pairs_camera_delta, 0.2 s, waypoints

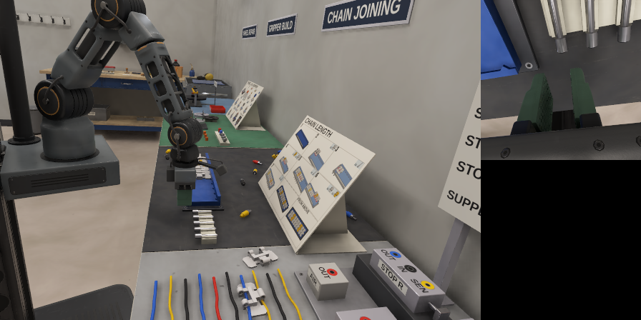R -156 107 856, -8 94 34, 19 34 -92, 22. Base. Camera 456, 8 -94 -33

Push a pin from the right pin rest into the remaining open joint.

position x=+1 y=+4 z=-6 rotation rx=-0.4 ry=+0.0 rz=-0.1 | base forward=+0 left=+0 turn_left=+0.0
